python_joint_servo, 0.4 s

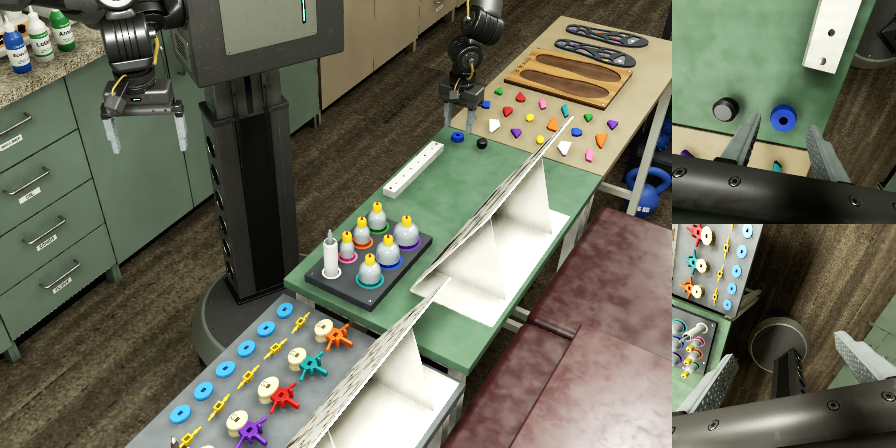R joints 141 54 -122 139 -76 27 -165, 363 -342 382, 0 0 -100, -42 -91 0, 110. L joints 67 96 -127 127 -34 -30 43, 149 504 48, 0 0 -100, -88 -48 0, 52. Torso joints 811. Base. Camera 1532 -535 1125, -69 33 -64, 45 89 -2
right.servo_j([2.454, 0.935, -2.125, 2.419, -1.326, 0.465, -2.876])
right.gripper.move(0.110)
left.servo_j([1.164, 1.679, -2.220, 2.223, -0.600, -0.516, 0.747])
left.gripper.move(0.052)
torso.move(0.811)
base.move(0.000, 0.000, 0.000)

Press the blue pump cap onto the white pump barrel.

right.servo_j([2.454, 0.934, -2.125, 2.421, -1.326, 0.465, -2.875])
left.servo_j([1.151, 1.675, -2.239, 2.202, -0.558, -0.510, 0.718])
